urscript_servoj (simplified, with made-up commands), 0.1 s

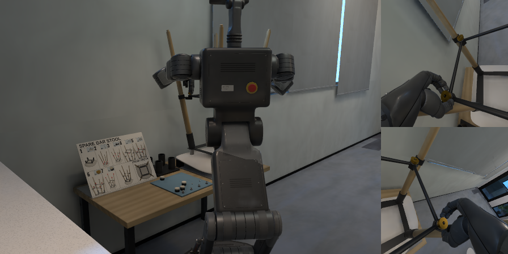R joints 69 20 -45 71 27 -91 43, 653 -199 1048, -1 -4 -100, 96 -27 0, 28, tips 2 28 122, 25 67 124, 8 75 126, -10 40 61, -22 40 55. L joints 77 18 -56 58 47 -74 22, 684 144 1047, 0 3 -100, -99 16 1, 24, tips 22 -30 123, 24 -69 125, 5 -69 125, -9 -40 62, -21 -39 55. Torso joints 344. Base. Camera -1428 277 1266, 98 -6 -21, -6 -100 0
right: servoj([1.2105, 0.3545, -0.7850, 1.2422, 0.4686, -1.5860, 0.7425])
right: rq_move(180)
right: set_thumb([0.002, 0.028, 0.122])
right: set_index([0.025, 0.067, 0.124])
right: set_middle([0.008, 0.075, 0.126])
right: set_ring([-0.010, 0.040, 0.061])
right: set_little([-0.022, 0.040, 0.055])
left: servoj([1.3480, 0.3120, -0.9692, 1.0154, 0.8125, -1.2921, 0.3849])
left: rq_move(190)
left: set_thumb([0.022, -0.030, 0.123])
left: set_index([0.024, -0.069, 0.125])
left: set_middle([0.005, -0.069, 0.125])
left: set_ring([-0.009, -0.040, 0.062])
left: set_little([-0.021, -0.039, 0.055])
set_torso([0.344])
set_base([0.000, 0.000, 0.0000])

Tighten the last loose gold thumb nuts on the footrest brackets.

right: servoj([1.1999, 0.4246, -0.7230, 1.2045, 0.7783, -1.4067, 0.1957])
right: rq_move(181)
right: set_thumb([0.002, 0.027, 0.122])
right: set_middle([0.008, 0.072, 0.126])
right: set_little([-0.021, 0.040, 0.056])
left: servoj([1.3758, 0.2062, -1.0229, 0.9630, 0.5479, -1.4837, 0.9181])
left: rq_move(188)
left: set_thumb([0.021, -0.028, 0.123])
left: set_index([0.024, -0.068, 0.125])
left: set_middle([0.005, -0.068, 0.125])
left: set_ring([-0.010, -0.040, 0.061])
set_base([0.000, 0.000, 0.0002])
